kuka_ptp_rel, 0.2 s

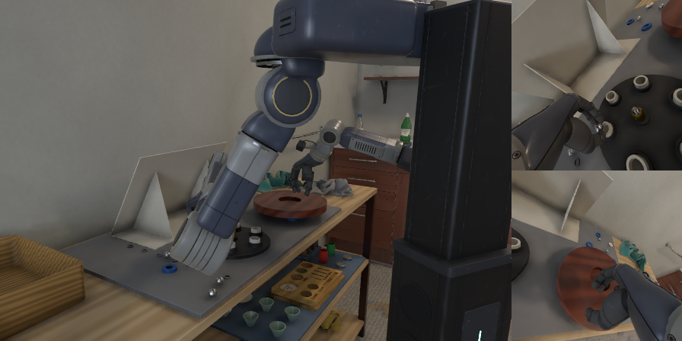R joints 36 50 -73 93 28 -74 35, 557 -107 134, 1 1 -100, 98 17 1, 37, tips 15 21 124, 24 73 125, 6 73 125, -10 40 66, -21 39 59. L joints 73 30 -89 105 8 -74 40, 481 247 68, 0 0 -100, -97 -26 0, 13, tips 15 -33 124, 23 -60 125, 7 -61 124, -10 -43 56, -22 -42 51. Torso joints 651. Base. Camera -508 521 455, 90 -39 -20, -39 -92 1

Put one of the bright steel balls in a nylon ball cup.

L: PTP_REL {A1 0.23, A2 -0.56, A3 -0.53, A4 -1.01, A5 -0.63, A6 1.14, A7 0.05}
L: GRIP(0.3)
